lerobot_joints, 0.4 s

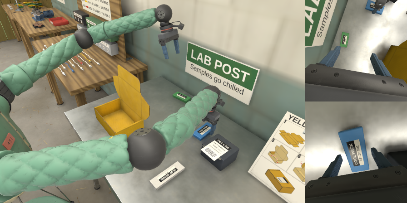R joints 101 19 -113 60 108 -78 17, 1011 -120 31, 0 0 -100, 35 -94 0, 79. L joints 103 34 -81 71 102 -92 -25, 962 193 323, 15 -27 -95, -91 -42 -2, 83. Torso joints 485. Base. Camera 475 -776 787, 29 76 -59, 93 -36 -1
{"right_j1.pos": 100.6, "right_j2.pos": 19.4, "right_j3.pos": -112.6, "right_j4.pos": 60.3, "right_j5.pos": 108.2, "right_j6.pos": -78.3, "right_j7.pos": 16.9, "right_grip.pos": 72, "left_j1.pos": 103.4, "left_j2.pos": 34.1, "left_j3.pos": -81.3, "left_j4.pos": 71.1, "left_j5.pos": 101.9, "left_j6.pos": -91.7, "left_j7.pos": -25.4, "left_grip.pos": 75, "t1.pos": 484.6, "forward.pos": 0.0, "left.pos": 0.0, "turn_left.pos": 0.0}

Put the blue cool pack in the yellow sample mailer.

{"right_j1.pos": 100.0, "right_j2.pos": 19.1, "right_j3.pos": -113.7, "right_j4.pos": 60.1, "right_j5.pos": 108.7, "right_j6.pos": -77.2, "right_j7.pos": 16.6, "right_grip.pos": 67, "left_j1.pos": 103.3, "left_j2.pos": 34.2, "left_j3.pos": -81.3, "left_j4.pos": 71.3, "left_j5.pos": 101.9, "left_j6.pos": -91.6, "left_j7.pos": -25.4, "left_grip.pos": 75, "t1.pos": 485.6, "forward.pos": 0.1, "left.pos": 0.2, "turn_left.pos": 0.0}
